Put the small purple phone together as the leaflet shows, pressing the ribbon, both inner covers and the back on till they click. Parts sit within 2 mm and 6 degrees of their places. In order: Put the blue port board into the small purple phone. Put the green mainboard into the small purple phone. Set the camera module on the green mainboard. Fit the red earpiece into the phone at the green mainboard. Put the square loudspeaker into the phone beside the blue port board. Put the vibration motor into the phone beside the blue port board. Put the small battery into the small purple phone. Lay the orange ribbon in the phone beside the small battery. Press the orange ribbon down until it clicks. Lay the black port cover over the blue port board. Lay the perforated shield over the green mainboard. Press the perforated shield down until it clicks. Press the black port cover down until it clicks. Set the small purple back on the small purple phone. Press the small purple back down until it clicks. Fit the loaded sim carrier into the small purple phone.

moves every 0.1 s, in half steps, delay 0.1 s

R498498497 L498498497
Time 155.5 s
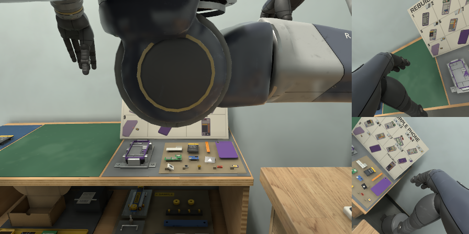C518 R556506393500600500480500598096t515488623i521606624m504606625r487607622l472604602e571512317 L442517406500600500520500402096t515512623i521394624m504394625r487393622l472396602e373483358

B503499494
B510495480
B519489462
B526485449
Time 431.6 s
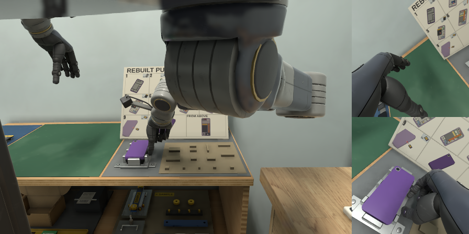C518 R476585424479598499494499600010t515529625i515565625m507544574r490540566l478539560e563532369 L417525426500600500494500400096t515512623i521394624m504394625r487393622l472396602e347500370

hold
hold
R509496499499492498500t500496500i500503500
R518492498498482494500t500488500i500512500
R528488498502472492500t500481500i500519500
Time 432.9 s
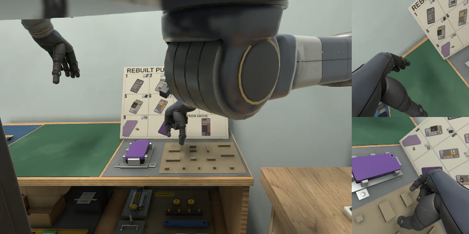C518 R497575426496600498445500583039t515509625i515584625m506544574r490540566l478539560e575513357 L417525426500600500494500400096t515512623i521394624m504394625r487393622l472396602e347500370

R513492501502482496500
R504496499502492499500
hold
hold
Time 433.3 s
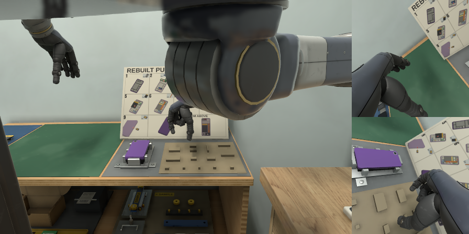C518 R501573426500600500433500574039t515509625i515584625m506544574r490540566l478539560e576513355 L417525426500600500494500400096t515512623i521394624m504394625r487393622l472396602e347500370

hold
hold
hold
hold
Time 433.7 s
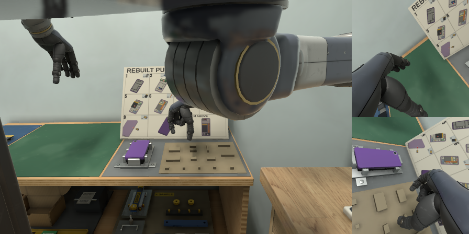C518 R501573426500600500433500574039t515509625i515584625m506544574r490540566l478539560e576513355 L417525426500600500494500400096t515512623i521394624m504394625r487393622l472396602e347500370

hold
hold
hold
hold
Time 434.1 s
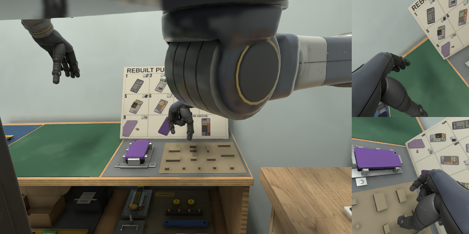C518 R501573426500600500433500574039t515509625i515584625m506544574r490540566l478539560e576513355 L417525426500600500494500400096t515512623i521394624m504394625r487393622l472396602e347500370

done
